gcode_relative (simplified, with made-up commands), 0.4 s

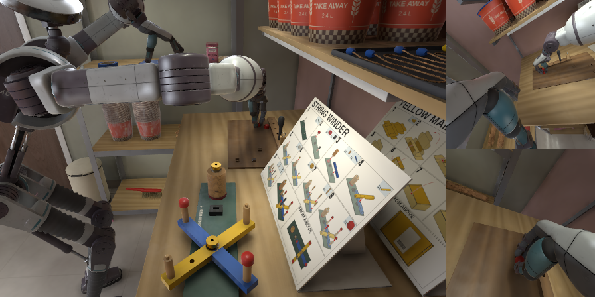R 856 -165 939, 0 -1 -100, 77 64 0, 13, tips 21 40 152, 33 72 154, 8 75 154. L 509 15 1203, 0 0 -100, -100 0 0, 119, tips 21 14 152, 30 -130 154, 6 -130 154. Camera 270 -1134 1406, 35 81 -47, 91 -41 -2

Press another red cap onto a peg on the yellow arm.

T1 G91 G1 X-46.5 Y-56.0 Z29.3 A0.3 B0.1 C-2.3 S0.0
